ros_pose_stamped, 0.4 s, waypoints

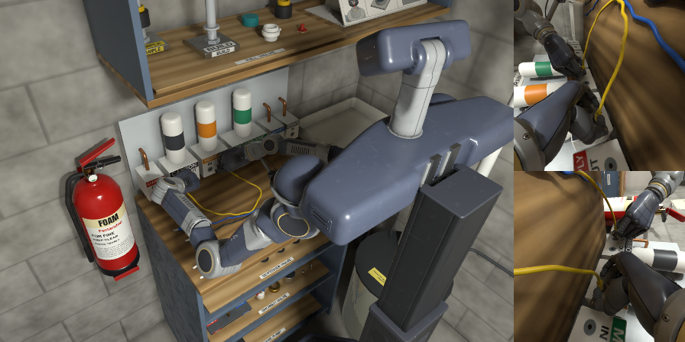R 683 36 70, 73 -2 -68, 2 100 0, 14, tips 17 26 106, 17 67 108, 6 43 74, -10 41 65, -22 39 59. L 669 219 70, 73 -1 -68, 2 100 0, 8, tips 17 -30 107, 18 -63 108, 6 -43 74, -10 -41 64, -21 -39 58. Base. Camera -330 622 1040, 62 -45 -65, -58 -82 1
right_pose: {position: {x: 0.6829, y: 0.0360, z: 0.0696}, orientation: {x: 0.011, y: 0.917, z: -0.004, w: 0.399}}
right_gripper: {position: 0.0137}
right_thumb: {thumb_x: 0.0168, thumb_y: 0.0265, thumb_z: 0.1063}
right_index: {index_x: 0.0172, index_y: 0.0672, index_z: 0.1076}
right_middle: {middle_x: 0.0058, middle_y: 0.0432, middle_z: 0.0736}
right_ring: {ring_x: -0.0102, ring_y: 0.0407, ring_z: 0.0646}
right_little: {little_x: -0.0217, little_y: 0.0395, little_z: 0.0594}
left_pose: {position: {x: 0.6694, y: 0.2194, z: 0.0696}, orientation: {x: 0.007, y: 0.917, z: -0.004, w: 0.398}}
left_gripper: {position: 0.0081}
left_thumb: {thumb_x: 0.0170, thumb_y: -0.0303, thumb_z: 0.1067}
left_index: {index_x: 0.0177, index_y: -0.0634, index_z: 0.1078}
left_middle: {middle_x: 0.0062, middle_y: -0.0435, middle_z: 0.0739}
left_ring: {ring_x: -0.0099, ring_y: -0.0409, ring_z: 0.0643}
left_little: {little_x: -0.0213, little_y: -0.0392, little_z: 0.0584}
base: {forward: 0.0000, left: 0.0000, turn_left: 0.000}

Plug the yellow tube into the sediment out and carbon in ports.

right_pose: {position: {x: 0.6834, y: 0.0358, z: 0.0703}, orientation: {x: 0.012, y: 0.916, z: -0.005, w: 0.401}}
right_gripper: {position: 0.0138}
right_thumb: {thumb_x: 0.0167, thumb_y: 0.0266, thumb_z: 0.1061}
right_index: {index_x: 0.0173, index_y: 0.0674, index_z: 0.1076}
right_middle: {middle_x: 0.0067, middle_y: 0.0433, middle_z: 0.0738}
right_ring: {ring_x: -0.0102, ring_y: 0.0405, ring_z: 0.0664}
right_little: {little_x: -0.0211, little_y: 0.0398, little_z: 0.0588}
left_pose: {position: {x: 0.6681, y: 0.2197, z: 0.0693}, orientation: {x: 0.007, y: 0.918, z: -0.004, w: 0.397}}
left_gripper: {position: 0.0010}
left_thumb: {thumb_x: 0.0171, thumb_y: -0.0355, thumb_z: 0.1067}
left_index: {index_x: 0.0177, index_y: -0.0580, index_z: 0.1079}
left_middle: {middle_x: 0.0062, middle_y: -0.0434, middle_z: 0.0743}
left_ring: {ring_x: -0.0099, ring_y: -0.0399, ring_z: 0.0661}
left_little: {little_x: -0.0214, little_y: -0.0392, little_z: 0.0598}
base: {forward: 0.0002, left: 0.0001, turn_left: 0.000}
